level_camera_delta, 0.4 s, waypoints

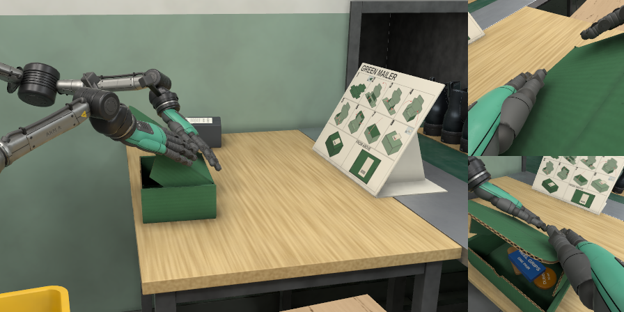R -187 337 1058, -18 88 45, 88 -6 48, 29, tips 55 104 74, 26 143 97, 4 153 102, -18 145 97, -40 123 85. L -143 389 1218, -24 89 -38, -94 -12 31, 29, tips 55 -104 74, 26 -143 97, 4 -153 102, -18 -144 97, -40 -123 85. Base. Camera 1211, 0 29 96, 100 0 0

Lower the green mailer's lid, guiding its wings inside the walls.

R447463532483503476501t502499500i500500500m500500500r499500500l500499500 L513521497502505502501t499500500i500500500m500500500r500499499 B500500500
